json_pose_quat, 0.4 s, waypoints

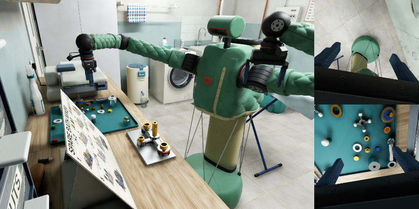R 773 -407 1044, 0 -1 -100, -27 -96 1, 110. L 416 360 1157, -1 0 -100, 50 -86 0, 110. Base. Camera 1226 622 1384, -63 -66 -41, -73 68 2
{"right": {"position": [0.773, -0.407, 1.044], "rotation": [0.004, 0.990, -0.138, -0.001], "gripper": 0.110}, "left": {"position": [0.416, 0.360, 1.157], "rotation": [0.001, -0.966, -0.260, 0.003], "gripper": 0.110}, "base": [0.000, 0.000, 0.000]}

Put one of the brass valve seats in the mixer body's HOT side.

{"right": {"position": [0.776, -0.403, 1.041], "rotation": [0.002, 0.990, -0.141, -0.001]}, "left": {"position": [0.416, 0.361, 1.157]}}
